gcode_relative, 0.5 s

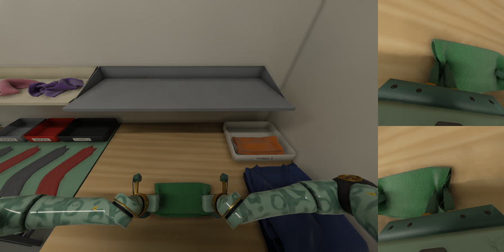R 358 -78 21, 46 25 -85, 12 -97 -21, 13. L 358 137 22, 46 -24 -85, -11 -97 22, 11. Base. Head 0 40. Camera 141 0 610, 77 0 -64, 0 -100 0

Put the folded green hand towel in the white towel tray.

T1 G91 G1 X-0.2 Y1.7 Z0.2 A0.0 B0.0 C0.1 S6.2
T2 G91 G1 X0.2 Y-1.6 Z-0.7 A0.0 B0.2 C-0.1 S5.3
